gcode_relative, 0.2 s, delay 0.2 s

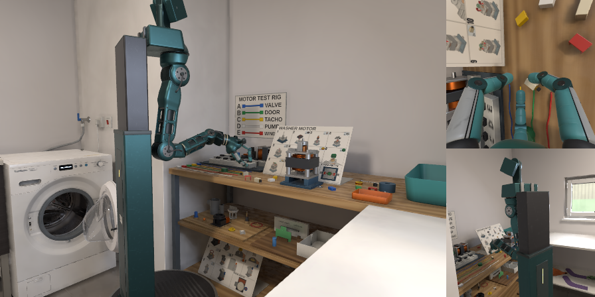R 462 -19 76, 60 -15 -78, -74 25 -62, 32, tips 0 -24 152, 21 12 152, -21 12 152. Base. Camera -374 -1225 296, 50 86 -10, 87 -50 0

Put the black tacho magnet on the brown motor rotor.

G91 G1 X-3.2 Y-5.3 Z3.3 A0.4 B-0.2 C-2.0 S32.3
